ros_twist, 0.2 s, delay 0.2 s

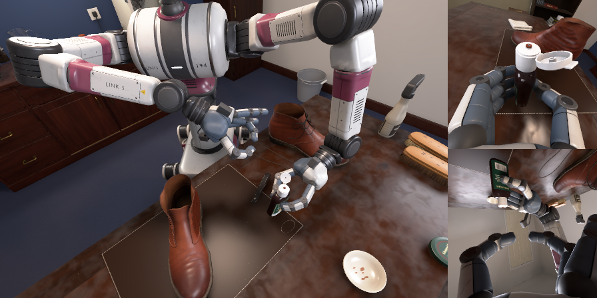R 507 255 239, 14 82 -56, -98 21 7, 20, tips 0 -20 129, 23 103 129, 0 17 130, -23 102 130. L 567 326 86, 57 -73 -38, -75 -65 12, 23, tips 0 23 144, 23 -17 146, 0 -18 146, -23 -17 146. Camera 905 250 631, -69 -13 -71, -9 99 -9

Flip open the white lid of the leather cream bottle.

right_twist: {linear: {x: 0.004, y: -0.226, z: 0.023}, angular: {x: 0.00, y: 0.00, z: 0.00}}
right_gripper: {position: 0.020}
right_thumb: {thumb_x: 0.000, thumb_y: 0.000, thumb_z: 0.000}
right_index: {index_x: 0.000, index_y: 0.000, index_z: 0.000}
right_middle: {middle_x: 0.000, middle_y: 0.000, middle_z: 0.000}
right_ring: {ring_x: 0.000, ring_y: 0.000, ring_z: 0.000}
left_twist: {linear: {x: 0.115, y: 0.088, z: 0.011}, angular: {x: -0.91, y: 0.58, z: 0.50}}
left_gripper: {position: 0.008}
left_thumb: {thumb_x: 0.000, thumb_y: 0.000, thumb_z: 0.000}
left_index: {index_x: 0.000, index_y: 0.000, index_z: 0.000}
left_middle: {middle_x: 0.000, middle_y: 0.000, middle_z: 0.000}
left_ring: {ring_x: 0.000, ring_y: 0.000, ring_z: 0.000}
